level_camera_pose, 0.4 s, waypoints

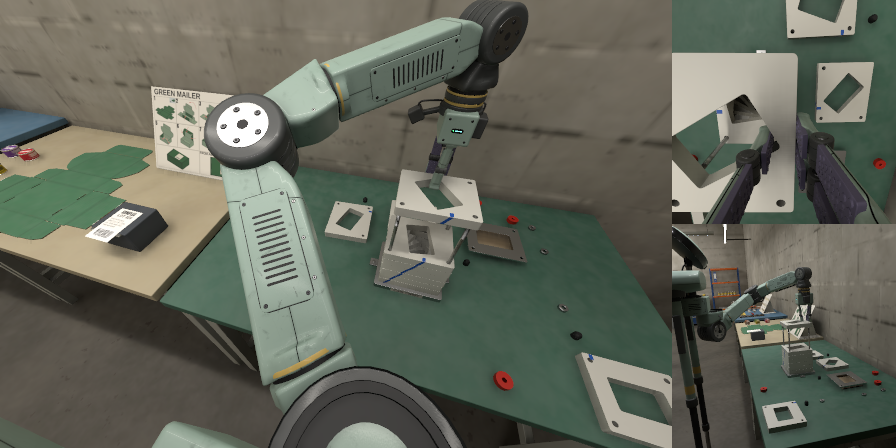R 214 300 434, 0 100 0, 28 0 96, 20. Base. Camera 571, 0 71 70, 100 0 0
R553575359500600500528500596020 B500500500

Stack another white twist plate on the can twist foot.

R553589359500600500528500596001
